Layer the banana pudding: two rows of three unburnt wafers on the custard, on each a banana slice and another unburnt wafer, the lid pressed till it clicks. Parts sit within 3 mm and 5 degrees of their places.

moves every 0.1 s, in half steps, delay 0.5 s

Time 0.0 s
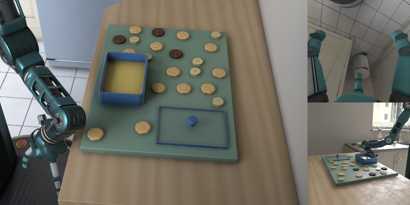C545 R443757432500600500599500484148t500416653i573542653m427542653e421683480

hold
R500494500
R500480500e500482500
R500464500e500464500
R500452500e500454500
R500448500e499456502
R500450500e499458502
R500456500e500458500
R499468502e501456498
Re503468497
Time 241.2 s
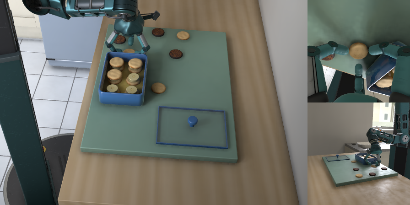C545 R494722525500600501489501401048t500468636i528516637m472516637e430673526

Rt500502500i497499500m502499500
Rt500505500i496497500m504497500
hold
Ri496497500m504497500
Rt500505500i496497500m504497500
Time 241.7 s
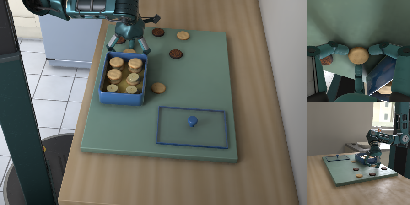C545 R495725526500600500489500401048t500468636i528516637m472516637e430673526

Rt500501500i498499499m502499499
Rt500503498i496497497m504497497
hold
hold
R500496500
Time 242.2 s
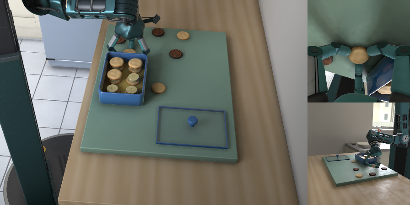C545 R495725526500600501489501401039t500472636i524514637m475514637e430673526

R500486500498502499500
R500468497497504497500
R499450492494506495500
R502436479489512491500
R502430463486518488500
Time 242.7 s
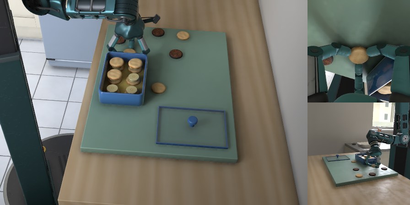C545 R495725526500600501489501401038t500473636i523513636m476514636e430673526

R502440444483522486500
R503458432482524485500
R504476420480524483500
R507484411480524483500
R506492406480522486500
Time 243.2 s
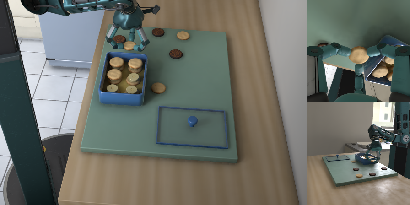C545 R495714523505600495482496402038t500473636i523513636m476514636e428673527

R506500403483520489500
R507506401488514493500
R509510403494508495500
R507514417
R504518436
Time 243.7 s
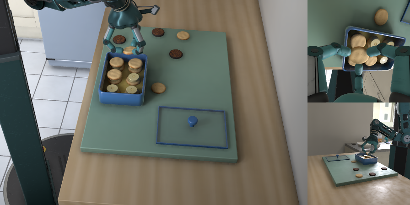C545 R496705502516596477460485409038t500473636i523513636m476514636e428672532

R502518463
R501516483
hold
R500504500
hold
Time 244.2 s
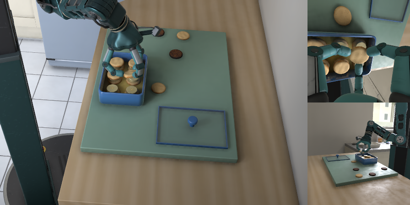C545 R498707478519593469452481415038t500473636i523513636m476514636e438674530

hold
R500506500
R502512501
R502518501
R502518501
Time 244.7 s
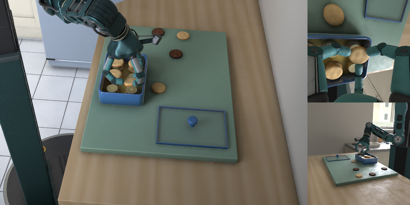C545 R498710475518593469452481415038t500473636i523513636m476514636e441674527

R500514500
R500508500t500502499i498498499m502498499
R500504500t500501500i499499500m501499500
Rt500499500i501500500m499500500
Rt500498500i501501500m499501500
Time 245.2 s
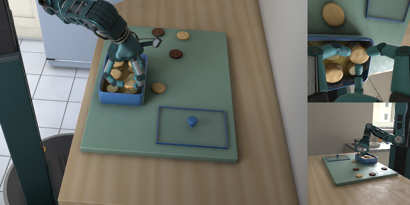C545 R498713475518593469452481415038t500473636i523513636m476514636e440674528

Ri502501500m498501500
Rt500498500
R500498500
R500492500i501501500
R502482501
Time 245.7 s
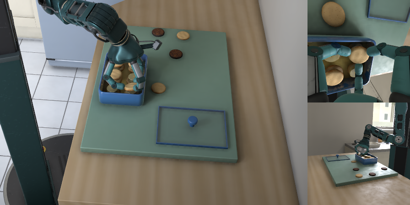C545 R498715475518593469452481415038t500473636i524514636m476514636e440674528

R507468511
R514458527500502500500
R529466553504508501500
R542482577510516503500
R549496591515520504500
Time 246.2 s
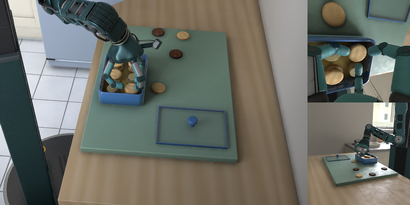C545 R498714475518593469452481415042t500470636i526515636m474515636e440674528

R552506593516522503500
R552512593516522503500
R552514593514522502500t500497501i502501501m498501501
R551516592514520502500
R551518592514520502500i502501500
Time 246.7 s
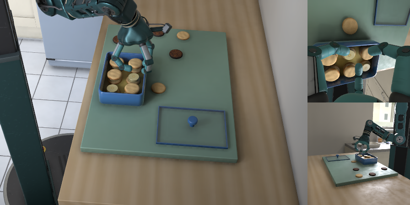C545 R505706487514595471445483418043t500470636i526515636m474515636e439674527

R552520591516520503500m499501500
R552520591516520503500
R552520591514522502500
R551520592514522502500
R549522591516522503500
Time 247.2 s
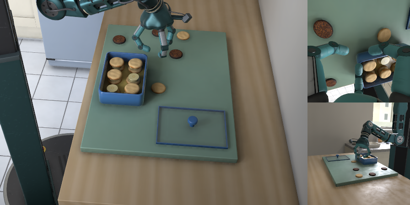C545 R517709510507598480432490427046t500468637i527516637m473515637e441674523

R547524587516520503500
R540524573512516502500
R532524558507510501500
R520520535
R509516518
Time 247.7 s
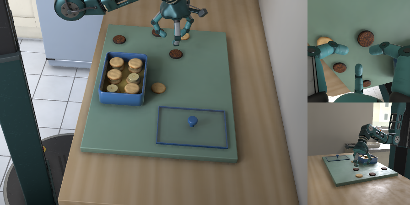C545 R532715536501600493419497442048t500467637i528516636m472516637e452674522

R502510504501500498500
hold
hold
hold
R502508501
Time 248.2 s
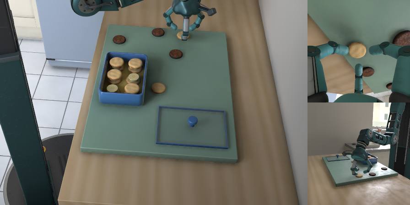C545 R540721551499600500413499450048t500467637i528516636m472516637e462673526

R503516503
R503518503
R502516501
hold
hold
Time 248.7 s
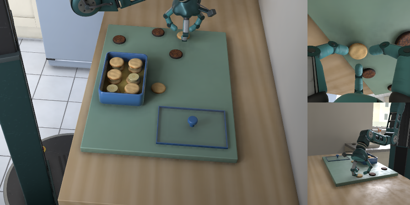C545 R540722552500600500413500450048t500467637i528516636m472516637e462673526

hold
Rt500505500i496497500m504498500
hold
Rm504497500
Rt500505500i496498500m505497500
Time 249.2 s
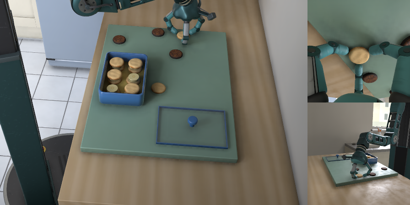C545 R541725552500600500413500450048t500467637i528516636m472516637e462673526

Rt500505500i500500501m501500500
Rt500501499i498499499m502499499
Rt500502498i495497497m505497497
hold
R500498500t500501499i497498498m503498498
R500492500i497498499
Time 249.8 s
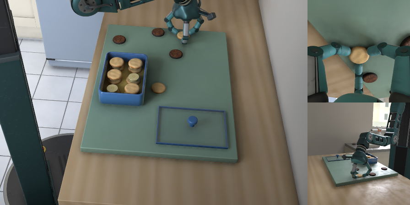C545 R541725552500600500413500450039t500472637i524514637m476514637e462673526

R497478497m503498498
R492462491
R479454472500506500500m503499499
R461458447497514500500
R448468428496522502500
R442476420495526503500m503499498
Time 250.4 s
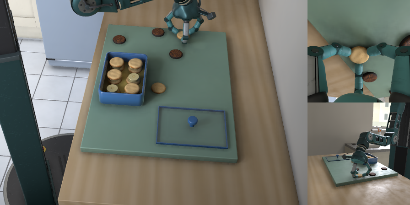C545 R541725552500600500413500450037t500473636i524514636m477514636e462673526

R439482417495528503500i496498498m504498498
R439486417495528503500t500502499
R439488417495526503500
R439488417495526503500m504498498
R439490417495528503500m504498498
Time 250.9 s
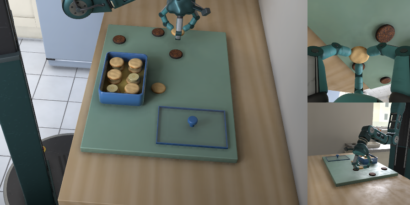C545 R533715542500600499409499458037t500473636i524514636m476514636e455674524

R439490417495528503500m504498498
R439492417493526505500m504498498
R439494417492526504500m504498498
R440494416493528502500
R440494416495528503500
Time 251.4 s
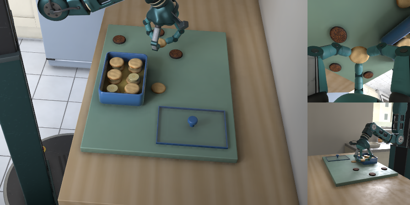C545 R517711521497600496402496482037t500473636i524514636m477514636e439674522

R440496416495528503500
R440500416493528505500
R445504422495524503500
R455508436495518503500
R468512455496510502500i495498497m504499498
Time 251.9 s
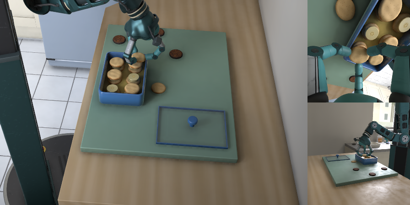C545 R501709499494600493400494507037t500473636i524514636m477514636e430673528

R483514473m504499498
R493512489m504499498
R498506496t500501500i497499498m503499499
R500502500m503499499
Ri497499498m503499499
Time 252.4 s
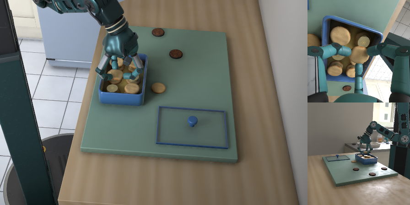C545 R486709479489599492405492529037t500473636i524514636m477514636e433672535

Ri497499499m503499499
R502506501i497499499m503499499
R503516503i497499499m503499499
R503520503i497499499m503500499
R502516501i496499499m503500499
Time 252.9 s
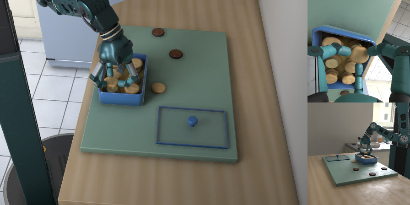C545 R484711476489599491405492531037t500473636i524514636m476514636e434673536

R500508500t500500499i498499500m502500500
Rt500500499i500500499m501500500
Rt500499500i501501500m499501500
Rt500498501i502501500m498501500
Ri502501500
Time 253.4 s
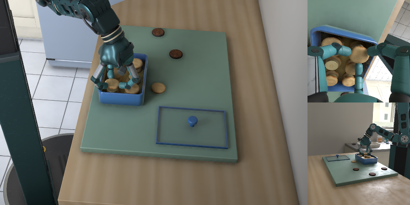C545 R484714476489599491405492530037t500473636i524514636m476514636e433672536

Rt500497500m498501500
Rt500498500
Ri500500501
R501496498i500500501
R507492498500498500500
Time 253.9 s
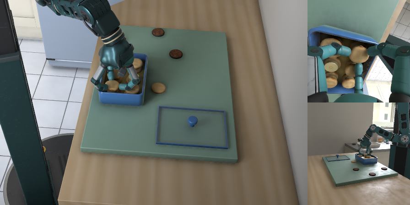C545 R484715476489599491405492530039t500473636i525514636m476514637e433672536

R519486495501496498500
R538482492503494497500
R560478488503494497500
R580476486505492497500
R591476488505490497500
R596476495507488495500
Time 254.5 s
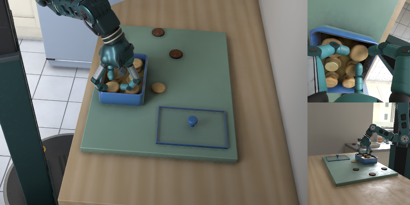C545 R485714476489599491405492530043t500470636i526515637m474515637e433672536

R592478512506486492500t500498500i502501500m498501500
R581486534508484491500
R560510550508482494500
R533546554508484494500
R511568543505490494500
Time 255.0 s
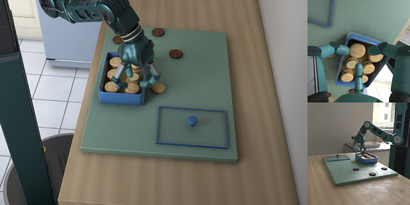C545 R501708473492599493403494523043t500470636i526515637m474515637e443674523

R499568526504494495500
R498554509
R499536502501498498500
R500520500
hold
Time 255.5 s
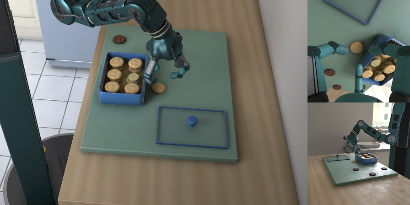C545 R519710482498600499400498509047t500468636i528516637m472516637e451674518

hold
hold
R502508501
R502516501
R502518501
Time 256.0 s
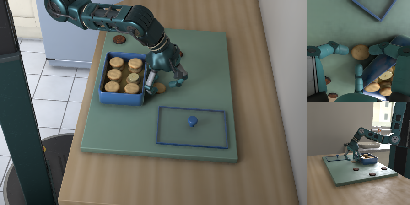C545 R520722485500600501400499506048t500468636i528516637m472516637e447674521

R502514501
hold
R500502500
Rt500502500i498499500m502499500
Rt500504500i496497500m504498500
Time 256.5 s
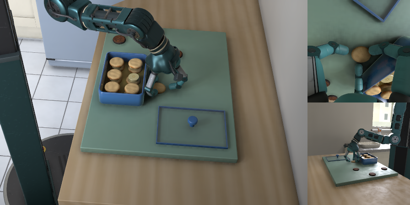C545 R520724485500600501400500506048t500468636i528516637m472516637e447674521

Rm505497500
Rt500504500i500500499m501500500
Rt500505500i501500500
hold
Rt500504500
Rt500503500
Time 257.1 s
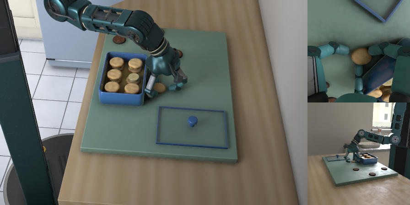C545 R520725485500600500400500506045t500469637i527515636m473516637e447674521

hold
Rt500502500
Rt500502500
hold
Rt500498499i497498499m503498499
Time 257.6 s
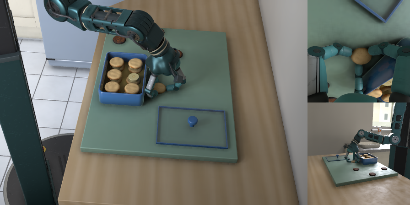C545 R520725485500600501400500506040t500476636i527516636m473515637e447674521

Rt500500498i495497497m506497497
hold
R506500500i496498498
R510500501m503498499
R510500501
Ri497498499m502498499
Rt500501500i499499500m501499500
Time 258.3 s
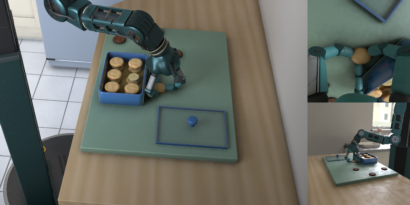C545 R520725485500600500400500506037t500477636i526515636m475514636e447674521

Rt500499500i501500500m499500500
Rt500498500i501501500m499501500
Rt500497500i502501501m498501500
Rt500497500i503502503m497502501
Rt500494500i502501502m498501501
Ri501501500m499501500
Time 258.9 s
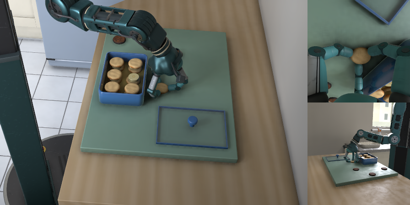C545 R521725485500600501400500506037t500477636i526515636m475514636e448674520

Rt500496501
hold
hold
R494500500
R490500499
R492500501
